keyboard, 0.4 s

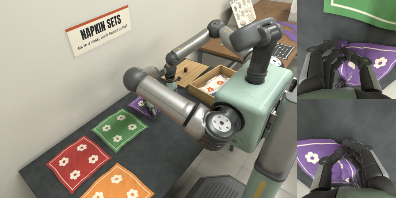R 63 912 1088, -3 100 4, 70 5 -71, 0, tips 0 -9 146, 23 -1 144, 0 8 148, -23 -2 145. L -63 912 947, -4 100 4, -77 -5 64, 0, tips 0 -1 142, 23 -27 146, 0 -11 148, -23 3 145. Base. Camera 934, -6 64 77, 100 9 0

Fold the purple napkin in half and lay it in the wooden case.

R> d6 r17 s5 k1 q1 l1 L> d6 r17 s6 k1 e1 l1 thumb 0 -1 0 middle 0 1 0
